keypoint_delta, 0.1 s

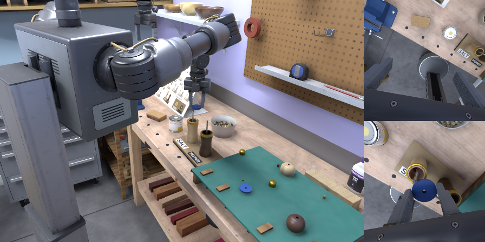R 71 501 1148, 0 100 0, 97 0 -23, 43. L -171 258 1373, 0 100 0, 72 0 -69, 110. Base. Camera 725, 0 45 89, 100 -1 0

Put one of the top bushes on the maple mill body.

R487500513508500495490501507 L501500500 B500500500
